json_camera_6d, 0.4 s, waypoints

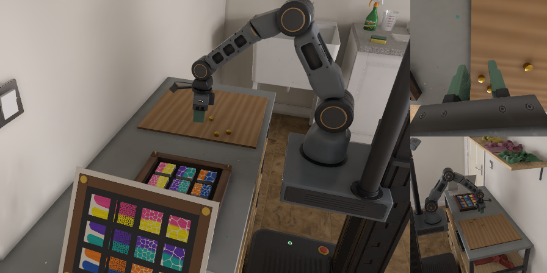R -24 -75 1318, -11 84 54, 0 -54 84, 32. Base. Camera 737, 4 -84 -54
{"arm": {"position": [-0.024, -0.075, 1.318], "rotation": [-0.994, -0.094, -0.062, -0.002, -0.540, 0.842], "gripper": 0.032}, "base": [0.000, 0.000, 0.000]}

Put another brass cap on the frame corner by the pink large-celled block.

{"arm": {"position": [0.026, -0.103, 1.429], "rotation": [-0.997, -0.074, 0.036, 0.070, -0.535, 0.842], "gripper": 0.032}, "base": [0.000, 0.000, 0.000]}
